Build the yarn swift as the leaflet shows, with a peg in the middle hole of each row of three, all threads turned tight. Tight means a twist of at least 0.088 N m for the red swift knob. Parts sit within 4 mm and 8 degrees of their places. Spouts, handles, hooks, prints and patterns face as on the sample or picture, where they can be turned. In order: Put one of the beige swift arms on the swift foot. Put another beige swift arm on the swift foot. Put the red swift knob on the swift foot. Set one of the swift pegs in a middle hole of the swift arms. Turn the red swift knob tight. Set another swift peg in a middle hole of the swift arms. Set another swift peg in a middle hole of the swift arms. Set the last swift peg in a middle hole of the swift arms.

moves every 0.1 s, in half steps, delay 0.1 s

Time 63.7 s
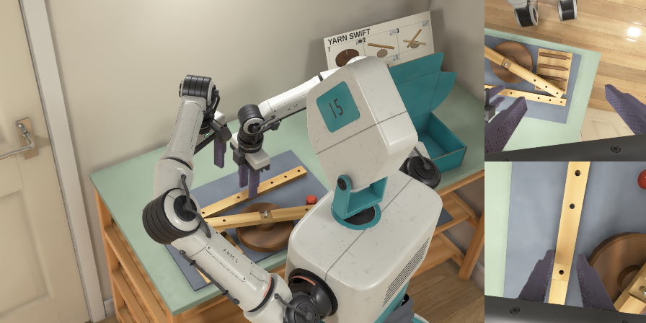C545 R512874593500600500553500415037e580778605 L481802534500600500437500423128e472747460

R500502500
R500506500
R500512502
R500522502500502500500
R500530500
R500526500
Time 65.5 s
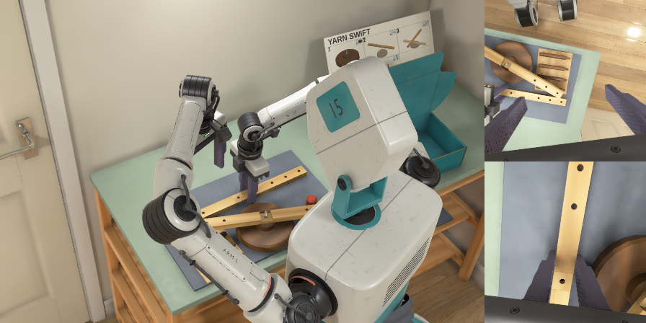C545 R512880594500600500552500415029e579782605 L481802534500600500437500423128e472747460

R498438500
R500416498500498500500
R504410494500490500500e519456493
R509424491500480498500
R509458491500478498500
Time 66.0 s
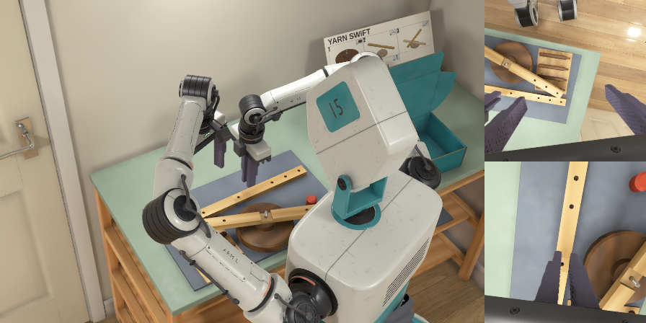C545 R512863593500600500555500416002e583774605 L481802534500600500437500423128e472747460

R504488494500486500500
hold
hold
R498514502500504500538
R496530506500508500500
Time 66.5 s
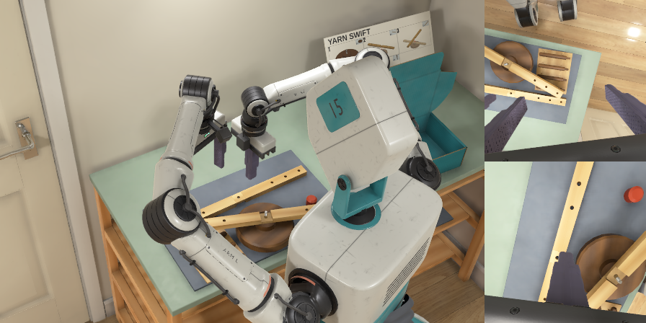C545 R513857592500600500564500423000e585771604 L481802534500600500437500423128e472747460

R493552508500512500500
R493566510500516500500
R493558508500514500500
R496538504500510500500
R500518500
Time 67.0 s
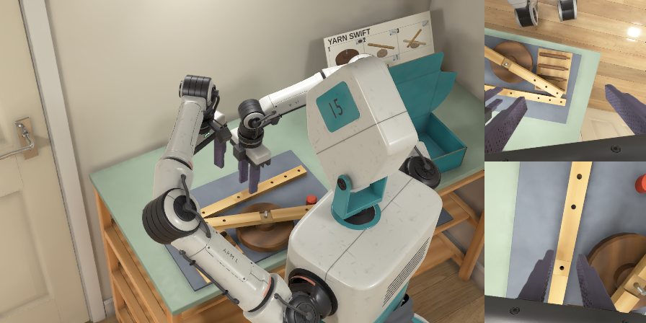C545 R511871594500600500555500416038e581778605 L481802534500600500437500423128e472747460

hold
hold
hold
R500506500
R500514500
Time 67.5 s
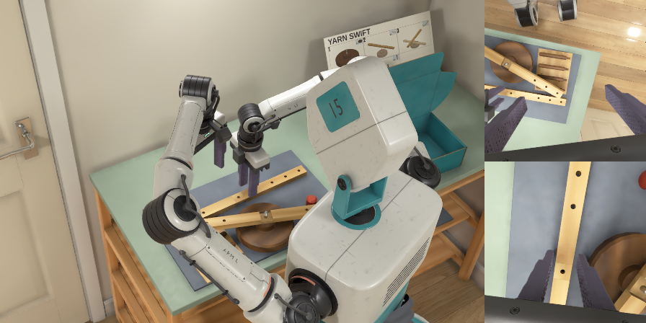C545 R511873594500600500553500415038e581779605 L481802534500600500437500423128e472747460

R502524500500502500500
R500530500
R500526500
R500518500
hold
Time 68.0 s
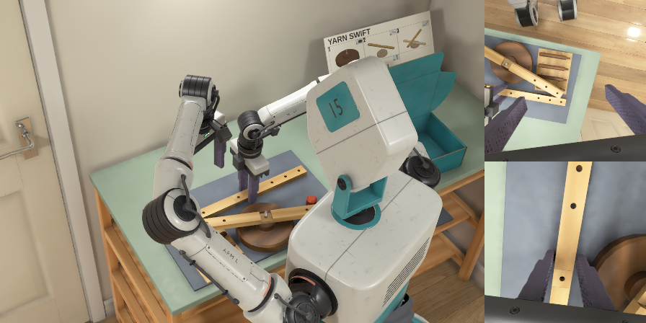C545 R511879594500600500552500415038e579782605 L481802534500600500437500423128e472747460

hold
hold
R500500500500500500462
hold
hold
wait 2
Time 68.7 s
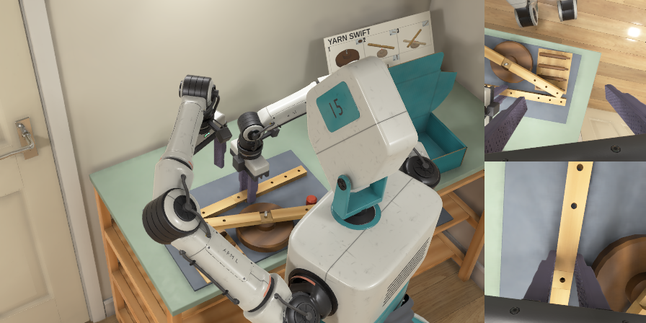C545 R511880594500600500552500415029e579782605 L481802534500600500437500423128e472747460

hold
R500492500
R500478500
R500452500e510472497
R500424500e516460495
R502410498500494500500e520458496
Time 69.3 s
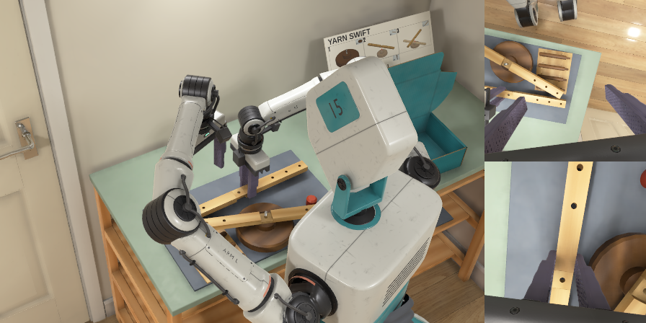C545 R512873594500600500552500415029e580779605 L481802534500600500437500423128e472747460

R505412492500484500500e520462496
R507438489500476500500
R509472487498470500500
R511496485498466500500
R509502483500466500500
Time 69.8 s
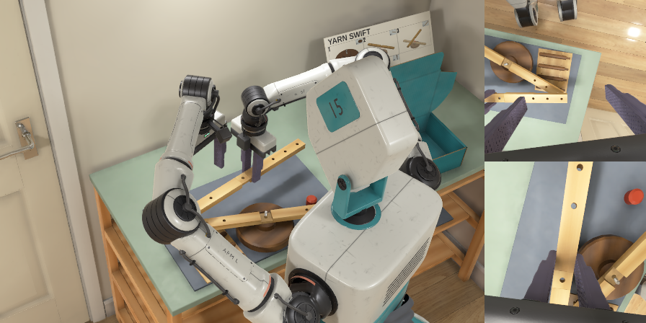C545 R513857591500600500569500427029e585772604 L481802534500600500437500423128e472747460

R509502483500466500500
R509502483500466500500
R509504483500466500500
R508504481500466500500
R508502479498466500500e502500500
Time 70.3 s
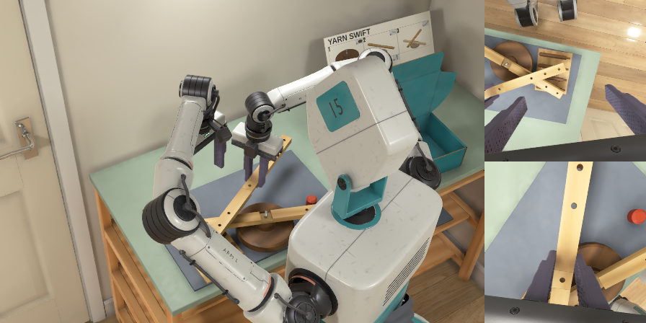C545 R516858587500600500589500454029e587773605 L481802534500600500437500423128e472747460

R508502479498466500500e502494498
R510502479500466500500e502500500
R510502477500464500500e500502500
R510502475500464500500
R510504473500466500500
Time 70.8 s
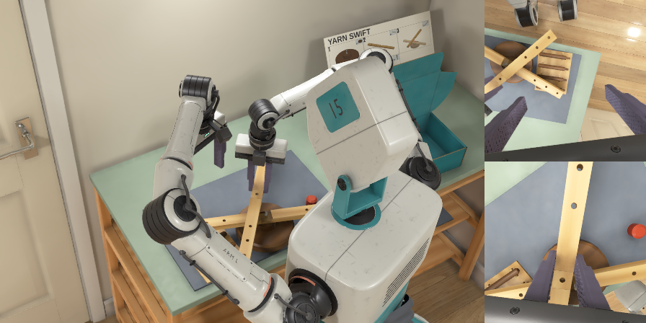C545 R518859581500600500599500487029e587773605 L481802534500600500437500423128e472747460

R512504471500468500500
R512504469498468500500
R510502475498472500500
R507500483500480500500
R505500490500490500500
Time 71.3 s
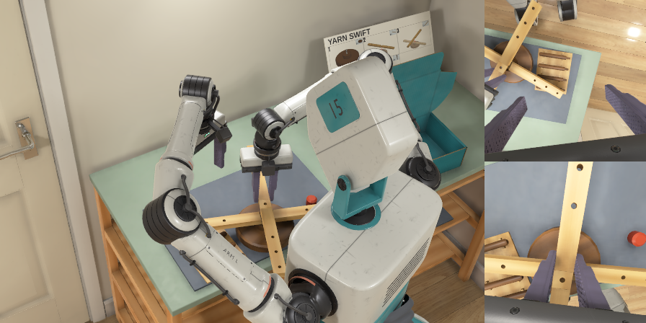C545 R521860573500600500599500516029e587773605 L481802534500600500437500423128e472747460

hold
hold
hold
R500502500
R500506498500498500500
R500510498
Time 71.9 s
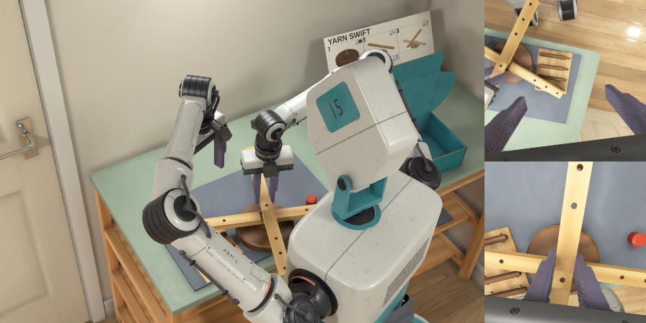C545 R522860572500600500598500518029e587774605 L481802534500600500437500423128e472747460

R500510498
R500510498
R500510500
R498510500
R498508498
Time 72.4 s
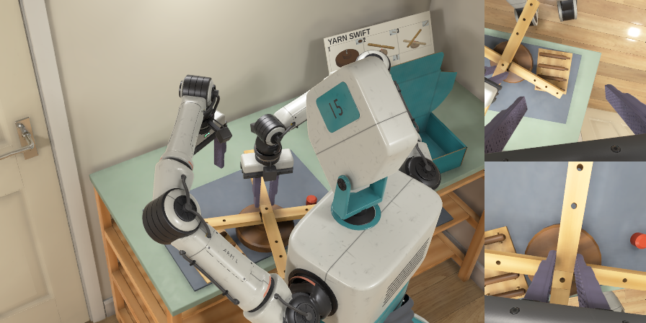C545 R522863572500600500598500519029e586775606 L481802534500600500437500423128e472747460

R498508498
R500506498
R500506500
R502504500
R502502502
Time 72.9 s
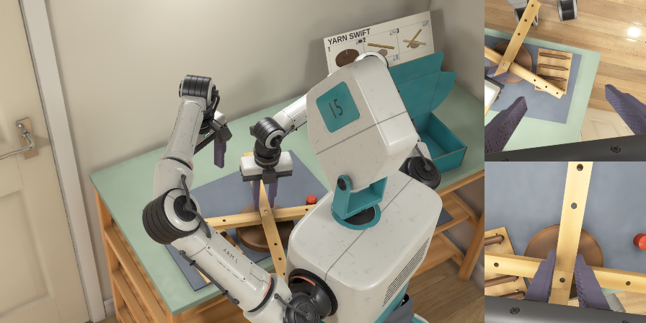C545 R521865572500600500598500519029e585776606 L481802534500600500437500423128e472747460

R504504504498500498500
R504506504498500496500
R504508504498500494500
R502508502
R500510502498500496500
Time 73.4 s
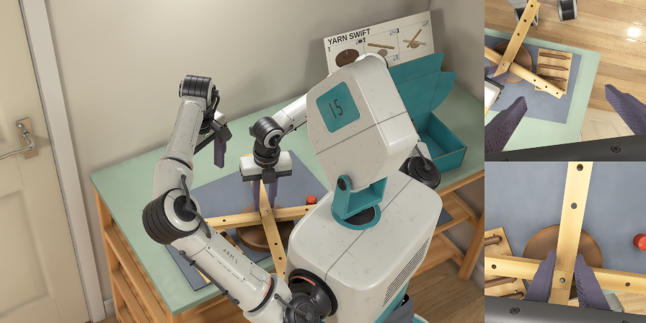C545 R522866572502600498598499519029e585777606 L481802534500600500437500423128e472747460

R500508502498500496500
R500504500
R498504500
R498504498
R496504496
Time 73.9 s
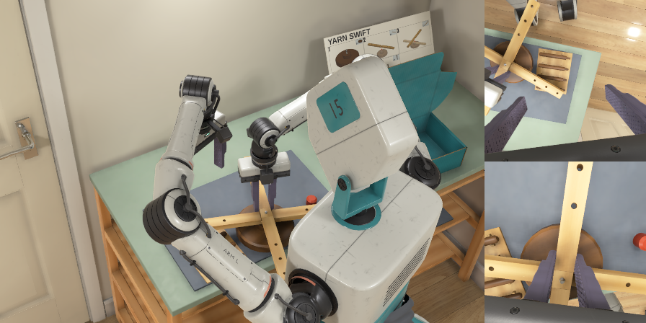C545 R522867572504600497598496519029e583778606 L481802534500600500437500423128e472747460

R496506496
hold
R498500498500500504500
R500500500502500506500e508492501
R500498500504500506500
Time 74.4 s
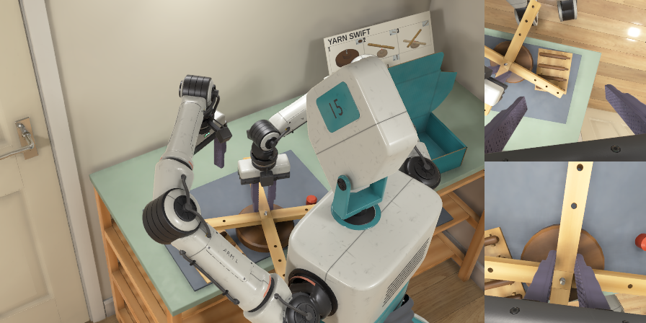C545 R521868572503600498598498520029e583778606 L481802534500600500437500423128e472747460

R502500502504500504500
R500504502
R500506500
hold
hold
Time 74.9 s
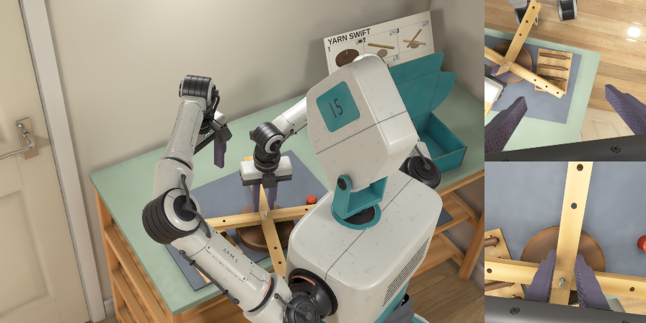C545 R521869572500600500598500519029e584777606 L481802534500600500437500423128e472747460

R500498500500500500513 L502510498500494502460
R500500500 L504524498500488504460
L506540496502480506460
L508556495501472508460
L510564495499468508460
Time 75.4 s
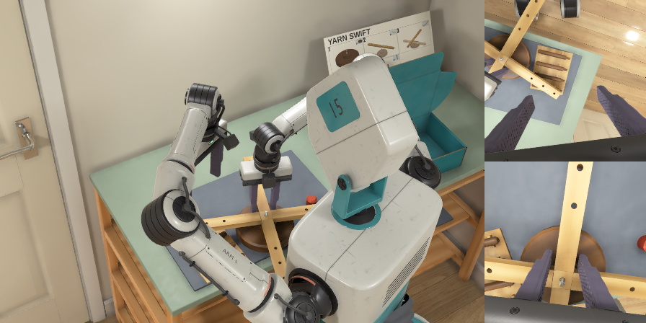C545 R521869572500600500598500520042e584777606 L482808533496600500446498416092e471747460

R502498500 L511568493499466508460e504498504
R502484500 L511568493501466508467e508494507
R502466502 L511566493501466510500
R517454509500490500500 L511566493501466510500
R537456519500480500500 L513568493501466510500
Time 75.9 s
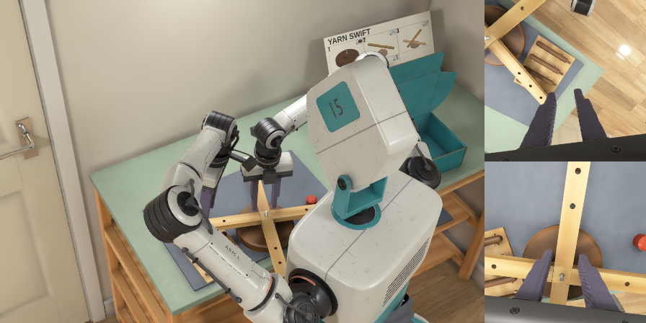C545 R522864572500600500598500520042e585776606 L485827531488599498476495403030e472746461

R554480526500472500500 L513568493501466510500
R566504531500466500500 L513566493501466508500
R572518534500464498500 L511566493501466508500e519502538
R571520536500464498500 L511566493499466510500
R571518536500462498500e582520500 L514566495499466510500
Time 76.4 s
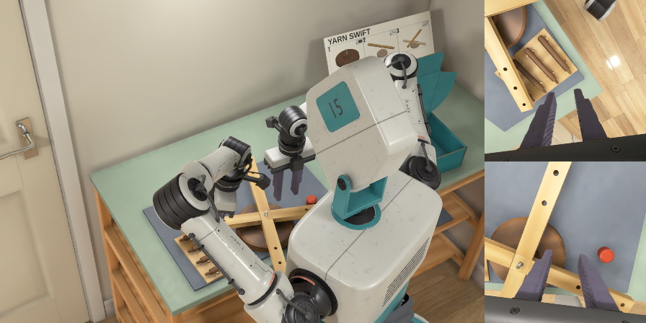C545 R539862580500600500588500548042e604777609 L488846529480598493509495401030e476747470

R572518534500462500500 L516566497501466510500
R564522531500464500500 L518562501501466510500
R554528526500466498500 L523560508501466508500
R533530517500474498500 L525558514501466508500
R514526505502484498500 L525554514501470508500
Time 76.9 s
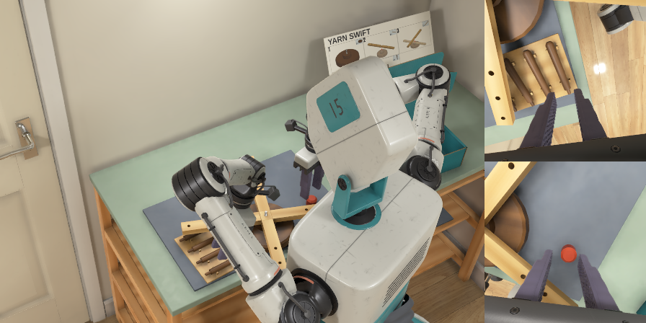C545 R556869589500600499567501575042e626785607 L493864530475596485541497409030e483752485

R502514500 L519540512502478506500e513534539
R500504500500498500500 L513524507502486504500e500528522
L506510504502492502500e499514508
L502502502e500504502
hold
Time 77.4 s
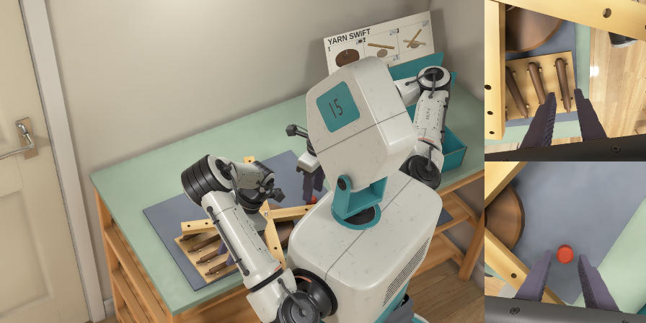C545 R557871589500600500563500578042e628787607 L497872532473594482556500417030e487759495

L500500500
L500502500
R500506500 L500506500
R500514500 L500514500e488518501
R500524500 L500524500e480532504
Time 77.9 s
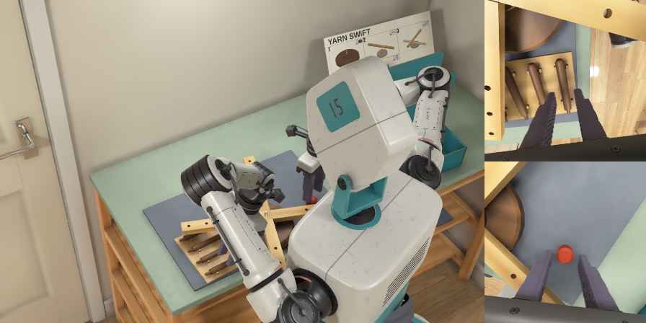C545 R557872589500600500563500578042e627787607 L497872532473595482555500417030e486760495

R500530498 L498530500e485530507
R500528498 L498524500e490524505
R500518500 L500516498e490520503
R500508502 L500508500
hold
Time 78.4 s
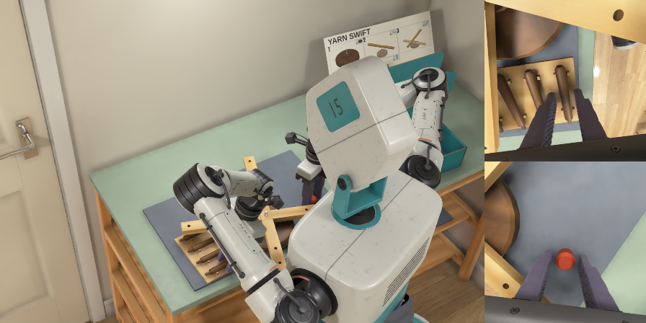C545 R557878589500600500563500578042e626788608 L497878532473595482555500417030e482767496

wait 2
R500500500500500500460 L500500500500500500470
R500500500500500500460
R500500500500500500460
R500500500500500500468
hold
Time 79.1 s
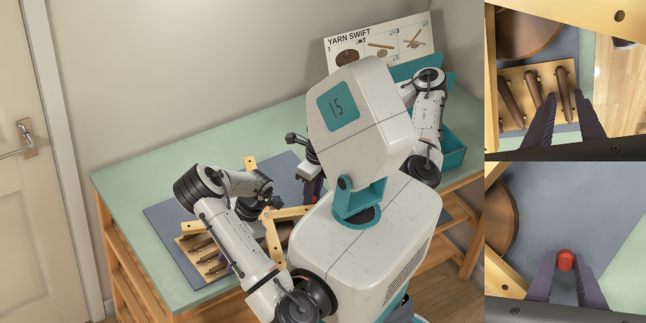C545 R557879589500600500563500578028e626788608 L497879532473595482555500417022e482767496

hold
R500496498500498500500 L500494500502500498500
R500486498500494500500 L500486500504500494500
R500476500500490500500 L500472500509500487500
R500468500500488500500 L500458500514500477500
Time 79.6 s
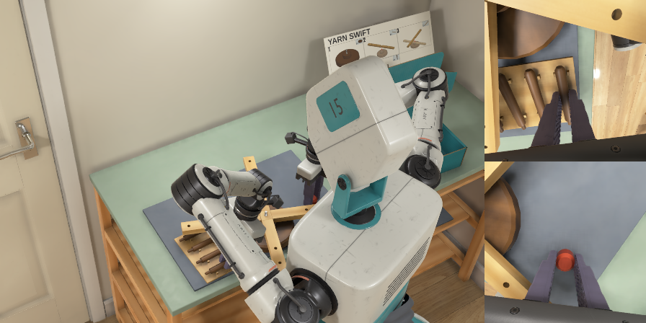C545 R557877589500600500561500579028e626788608 L497877532475595484555500417013e481766494

R498460500500484498500 L508452499516500473500
R498452500500478498500 L522452498518500471500
R496452496500476500500 L532456499518498469500
R491458491500476500500 L536460499518498469500
R481468486500476500500 L536462497520500471500
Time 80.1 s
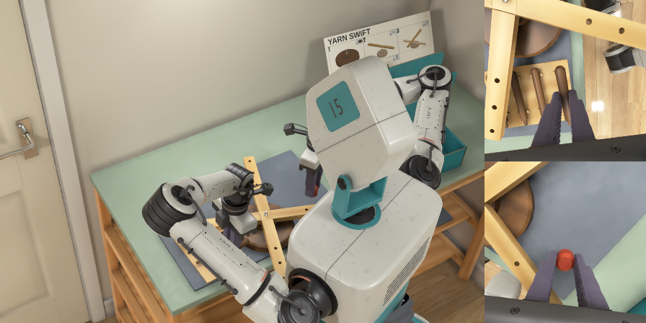C545 R556866588500600500546500589028e628786607 L501865532499600500556500417013e468762475

R475478482500476498500 L536462497520500471500
R470484478500476500500 L536462497518500469500
R466490475500476500500 L535464495518498469500
R464494475500476500500 L535466495520498469500e475526434
R462496473500474500500 L535468495520500469500
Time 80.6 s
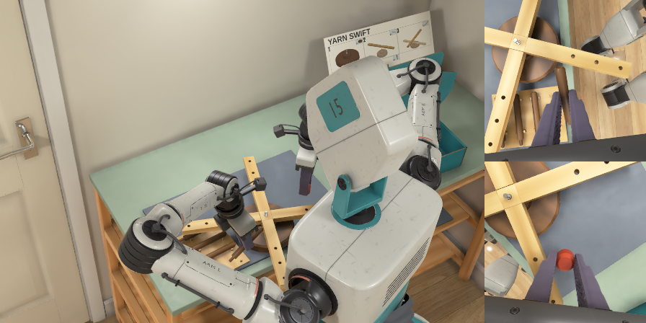C545 R549860583501600500525500597028e618781608 L511854531527595518556500417013e458766456

R462494473500474502500 L531474494520500471500
R462494473500476502500e452482498 L531480494518500471500
R464494473498476500500 L531486492518500469500
R464494473498476500500 L529492492520500469500
R462496473500476502500 L527496492520498469500
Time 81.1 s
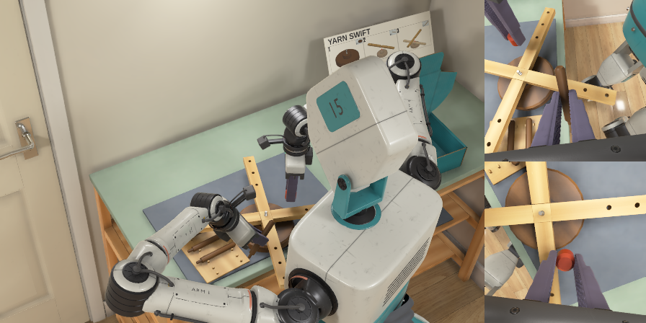C545 R539858576501600500501500600028e604777609 L520848529551579535557500418013e453778440

R462496473500476502500 L529496492520500471500
R464496473500476500500 L529498490520500471500
R464500473500476500500 L527498490520500469500
R468504477500478500500 L525500490520500471500
R471504480500482500500e467494491 L525502490520498473500
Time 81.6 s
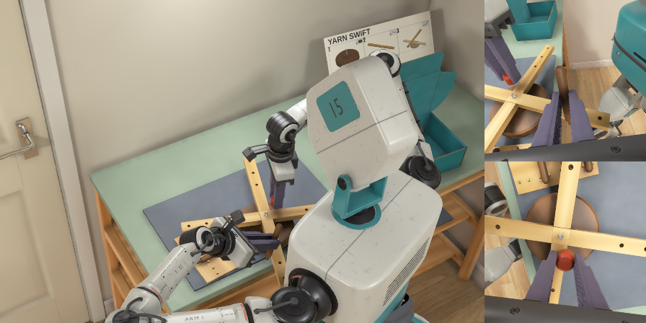C545 R528858568500600500477500597028e591775607 L527847527570553548557500418013e452796426

R477502484500486502500 L521502494516498477500
R483502489500488502500 L512502495511500483500
R490502493500492500500 L506502498507500490500
R496502498
hold
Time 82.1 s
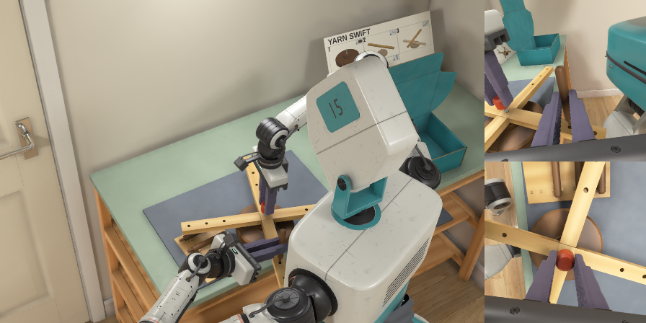C545 R523858564500600500465500594028e584775605 L532847525577533555558500419013e455810419

hold
hold
R500504500
R500508502
R500510502
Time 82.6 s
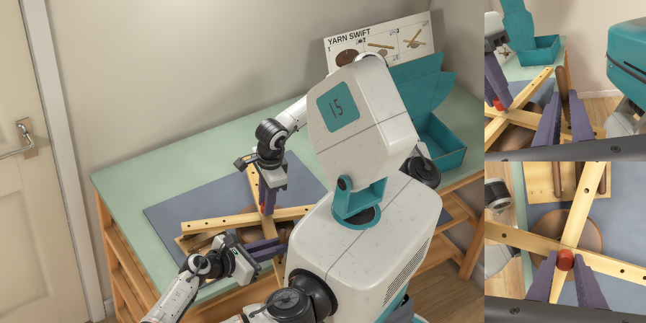C545 R523859564500600500465500594028e584775605 L532847525577533555558500419013e455810419

R500508500
R500506500
R500506500
R500508500
R500510500
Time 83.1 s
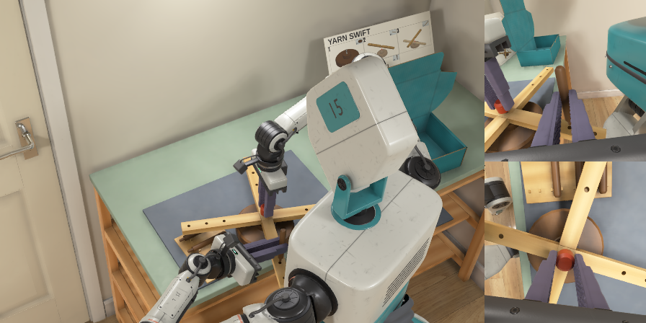C545 R523861565500600500465500594028e583776605 L532847525577533555558500419013e455810419

R500508500
R500506500
hold
hold
R500502500500546500500
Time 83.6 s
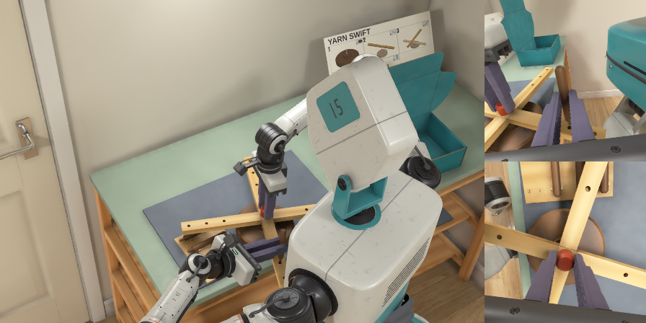C545 R523863565500600500465500594028e583777605 L532847525577533555558500419013e455810419

R500502500500592500500e498488496
R500502500500608500500
R500502498500608500500
R500502498500608500500e496488496
R500502498500610500500
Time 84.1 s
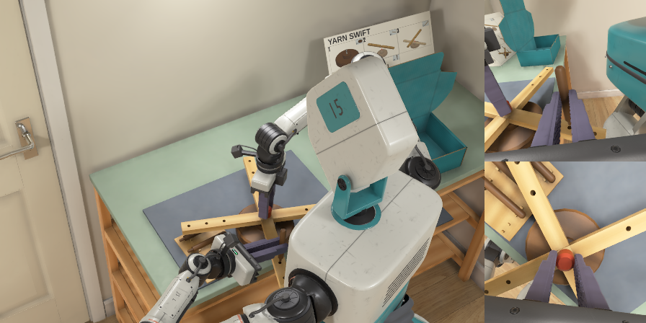C545 R523863565500600500547500588028e583775605 L532847525577533555558500419013e455810419

R500502498500610500500 L500500498
R500502498500608500500e498484494
R500502498500608500500
R500502498500610500500
R500502498500610500500e495484492
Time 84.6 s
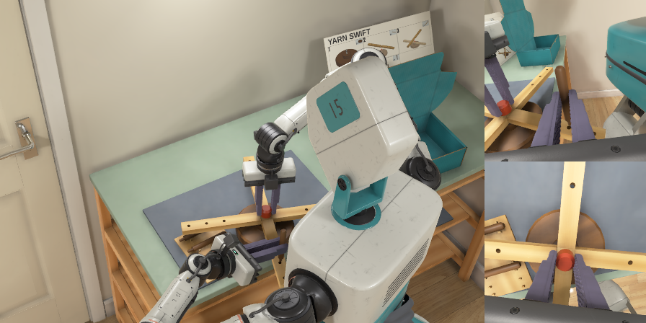C545 R523863565500600500600500504028e583771604 L532847525577533555558500419013e455810419

R500502498500608500500
R498502498500608500500
R498502498500608500500e493482489
R498502498500608500500
R498502498500608500500
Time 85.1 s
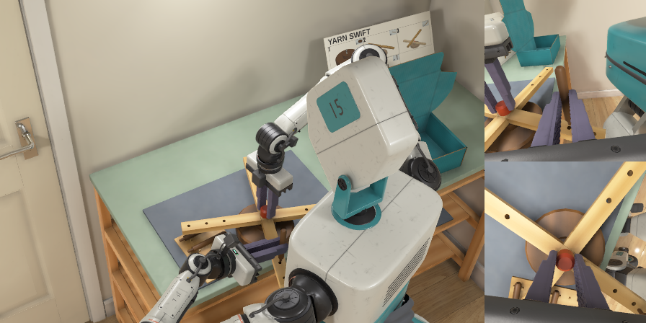C545 R523863565500600500555500416028e582767602 L532847525577533555558500419013e455810419

R498502498500610500500
R498502500500610500500e491478485
R498502500500608500500
R498502500500608500500
R498502500500608500500e494490494
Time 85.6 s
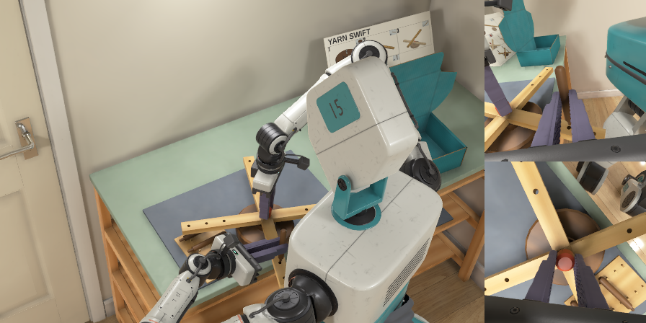C545 R523863565500600500456500410028e581762599 L532847525577533555558500419013e455810419

R500502500500608500500e496498498
R500502500500610500500
R500502500500610500500e498502500
R500502502500608498500
R500502502500608500500
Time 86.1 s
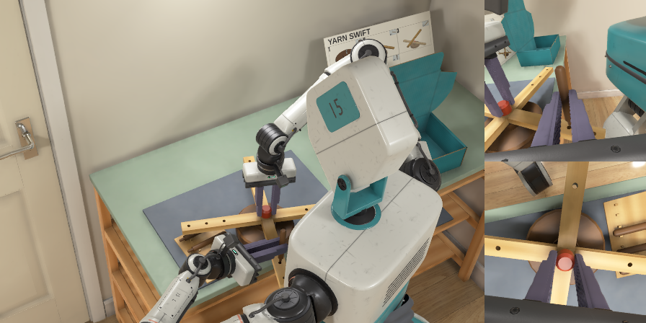C545 R523863564500600500400500492028e580760598 L532847525577533555558500419013e455810419

R500502502500610500500
R502502502500602498500
R502502502500562500500
R502502500500522500500
hold
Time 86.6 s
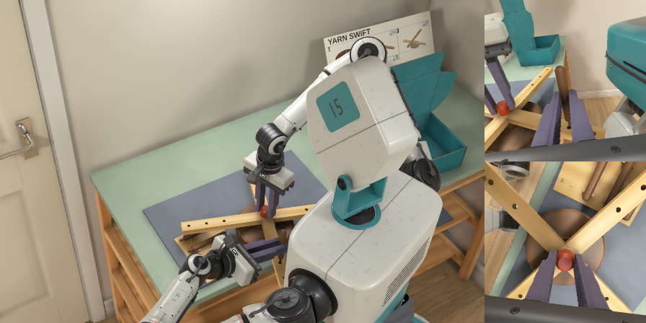C545 R523863564500600500424500565028e579757595 L532847525577533555558500419013e455810419

hold
R502502500500498498511
hold
hold
R502502500500500500500
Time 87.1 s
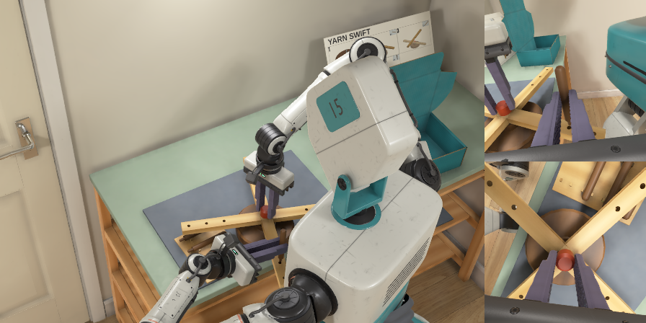C545 R523863564500600500425500566028e579756595 L532847525577533555558500419013e455810419

hold
hold
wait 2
R500500500500492500500
R500500500500454500500
R500500500500414500500
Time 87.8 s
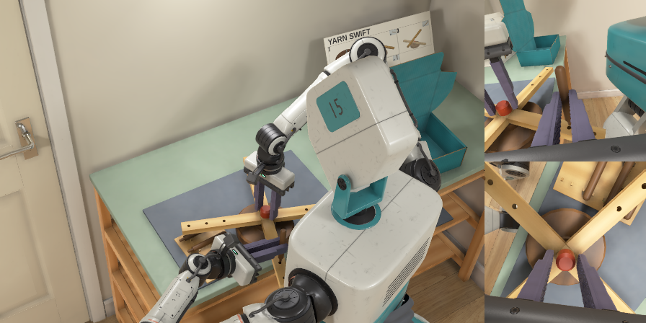C545 R523863564500600500423500564039e579757595 L532847525577533555558500419013e455810419

R500500500500396500500
R500500502500392500500
R500500500500390500500
R500500500500392500500e503518510
R500500500500392500500
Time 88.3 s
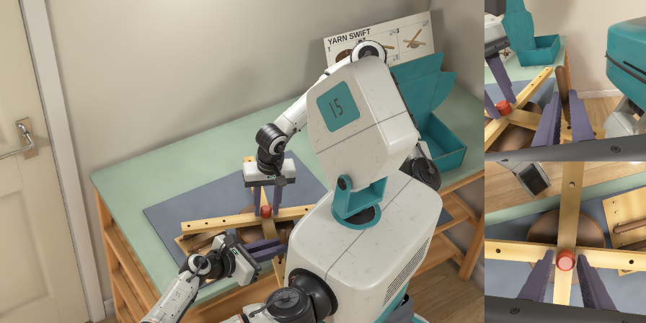C545 R523863565500600500403500476039e581763599 L532847525577533555558500419013e455810419

R500500500500392500500
R500500500500392500500
R500502500500390500500e502514506
R500500500500392500500
R500500500500392500500
